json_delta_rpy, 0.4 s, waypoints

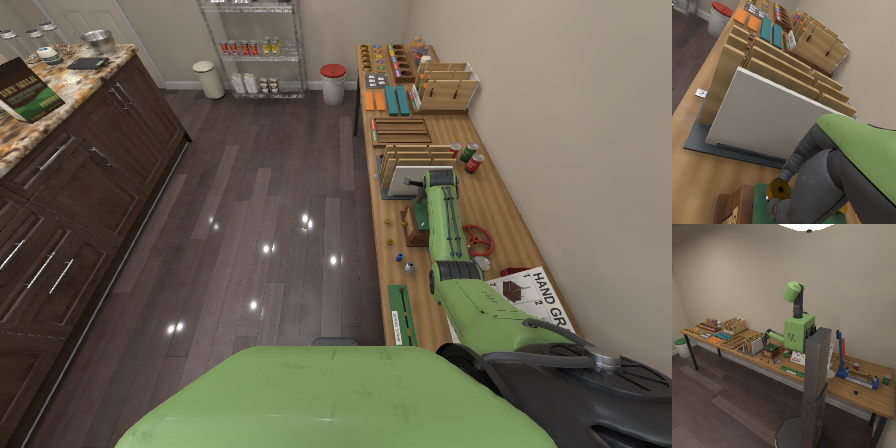R 649 -314 144, 0 0 -100, 92 -40 0, 9, tips 15 30 123, 16 64 125, 7 44 64, -10 42 56. Base. Head 0 58. Camera 120 -1 803, 53 0 -85, 0 -100 0

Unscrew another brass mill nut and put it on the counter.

{"arm": {"position": {"x": 0.1, "y": 0.9, "z": 2.9}, "rotation": {"roll": 0.1, "pitch": 0.0, "yaw": 0.1}, "grip": 0.00, "thumb": {"thumb_x": 0.7, "thumb_y": 8.9, "thumb_z": -2.0}, "index": {"index_x": 1.2, "index_y": -11.7, "index_z": -3.5}, "middle": {"middle_x": 0.0, "middle_y": 0.1, "middle_z": 0.0}, "ring": {"ring_x": 0.0, "ring_y": 0.5, "ring_z": -0.5}}}
